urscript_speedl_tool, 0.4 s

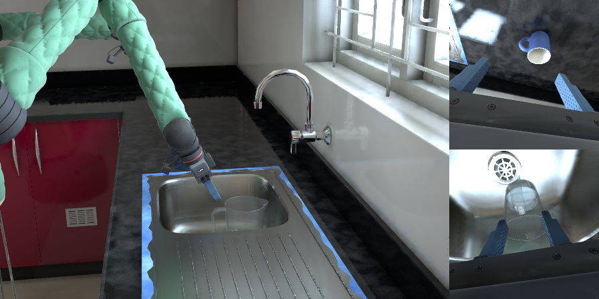R -42 639 1564, 43 89 12, -24 -2 97, 56. L -268 396 2015, 41 91 9, -21 0 98, 109. Camera 1503, 0 31 95, 100 2 0

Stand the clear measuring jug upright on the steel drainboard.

speedl(in_tool([0.013, 0.001, 0.000, 0.05, 0.04, 0.01]), a=5) # right
rq_move(126) # right
speedl(in_tool([0.000, -0.001, 0.000, 0.00, 0.00, 0.00]), a=5) # left
rq_move(2) # left
